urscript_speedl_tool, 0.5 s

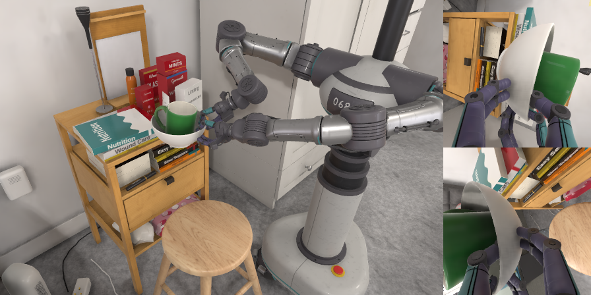R -44 469 767, -77 63 2, 61 74 27, 0, tips 0 -7 94, 8 4 96, -8 5 96. L -46 460 702, -80 38 47, -33 -93 19, 12, tips 0 11 95, 8 -12 96, -8 -12 96. Camera 1270, 1 58 81, 100 -2 0

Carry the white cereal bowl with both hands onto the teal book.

speedl(in_tool([0.047, -0.005, 0.001, -0.02, 0.06, 0.06]), a=5) # right
rq_move(255) # right
set_thumb([0.000, 0.000, 0.000]) # right
set_index([0.000, 0.000, 0.000]) # right
set_middle([0.000, 0.000, 0.000]) # right
speedl(in_tool([-0.030, 0.025, 0.028, 0.00, -0.08, 0.03]), a=5) # left
rq_move(255) # left
set_thumb([0.000, 0.000, 0.000]) # left
set_index([0.000, 0.000, 0.000]) # left
set_middle([0.000, 0.000, 0.000]) # left
